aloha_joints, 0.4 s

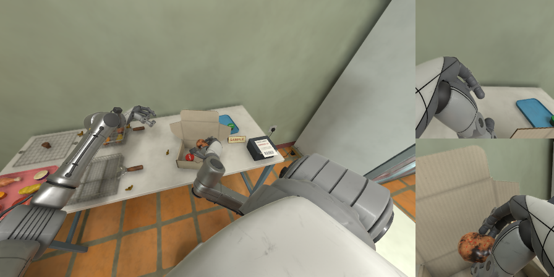R joints -8 19 -29 132 -47 -89 118, 479 -320 129, 76 0 -64, 12 -98 15, 45, tips 14 20 134, 25 83 135, 7 80 135, -11 47 60. L joints 60 11 -42 72 75 -44 37, 720 -197 212, -33 -75 -58, -89 45 -7, 21, tips 15 -25 122, 17 -77 123, 7 -47 80, -11 -44 71. Torso joints 747. Base. Head -39 46. Camera 117 -52 647, 54 -44 -72, -63 -78 0
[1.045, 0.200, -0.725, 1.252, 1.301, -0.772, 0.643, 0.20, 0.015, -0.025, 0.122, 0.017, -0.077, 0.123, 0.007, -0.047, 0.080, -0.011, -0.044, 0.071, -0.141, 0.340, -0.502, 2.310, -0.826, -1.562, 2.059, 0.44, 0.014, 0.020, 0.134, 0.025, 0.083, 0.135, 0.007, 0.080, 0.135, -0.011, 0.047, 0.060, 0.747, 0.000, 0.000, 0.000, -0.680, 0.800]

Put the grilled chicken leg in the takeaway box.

[1.044, 0.201, -0.726, 1.257, 1.297, -0.773, 0.649, 0.20, 0.015, -0.025, 0.122, 0.017, -0.077, 0.124, 0.007, -0.047, 0.081, -0.011, -0.044, 0.071, -0.001, 0.199, -0.422, 2.177, -0.734, -1.772, 1.979, 0.30, 0.011, 0.031, 0.132, 0.025, 0.076, 0.134, 0.007, 0.076, 0.134, -0.011, 0.047, 0.060, 0.747, 0.000, 0.000, 0.000, -0.677, 0.798]
